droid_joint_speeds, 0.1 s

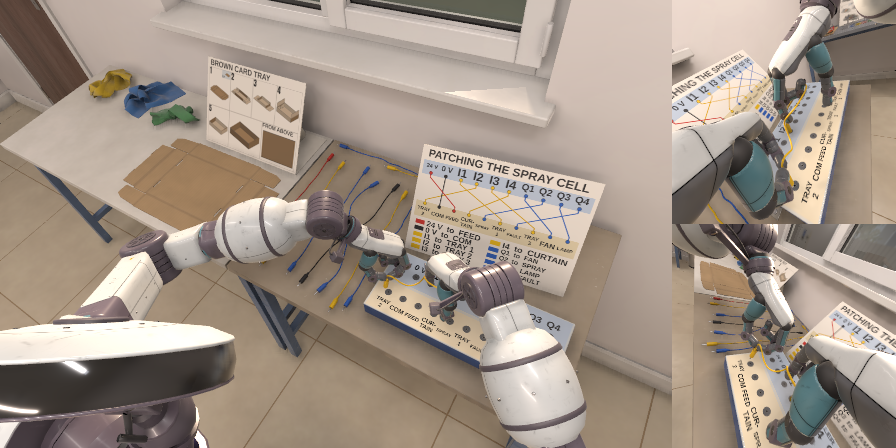R joints 62 42 -35 118 61 -76 7, 650 -107 139, -7 10 -99, 71 70 2, 49, tips 21 10 153, 21 105 155, 9 54 93. L joints 76 41 -56 113 62 -66 17, 654 26 110, -15 -12 -98, -71 71 2, 0, tips 25 -46 134, 28 -65 136, 9 -56 79. Torso joints 422. Base. Camera 165 -299 1084, 46 43 -78, 54 -83 -14

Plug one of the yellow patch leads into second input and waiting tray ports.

[-0.03, 0.04, -0.01, 0.18, -0.01, -0.10, 0.14, 0.59, 0.000, 0.000, 0.000, 0.000, 0.000, 0.000, 0.000, 0.000, 0.000, 0.00, 0.00, 0.00, 0.00, 0.00, 0.00, 0.00, 1.00, 0.000, 0.000, 0.000, 0.000, 0.000, 0.000, 0.000, 0.000, 0.000, 0.000, 0.000, 0.000, 0.00]
